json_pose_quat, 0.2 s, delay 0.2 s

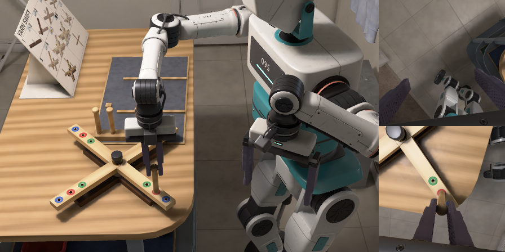R 496 55 141, 1 5 -100, -95 31 1, 20. L 309 391 321, 0 0 -100, 67 -74 0, 128. Base. Camera 789 1193 1287, -25 -72 -65, -94 35 -3
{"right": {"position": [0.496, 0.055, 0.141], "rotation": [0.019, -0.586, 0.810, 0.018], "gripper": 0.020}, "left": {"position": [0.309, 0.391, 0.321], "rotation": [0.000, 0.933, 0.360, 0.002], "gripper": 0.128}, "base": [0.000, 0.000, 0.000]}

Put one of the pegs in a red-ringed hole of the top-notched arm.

{"right": {"position": [0.497, 0.053, 0.142], "rotation": [0.021, -0.585, 0.810, 0.014], "gripper": 0.032}, "left": {"position": [0.310, 0.391, 0.321]}}
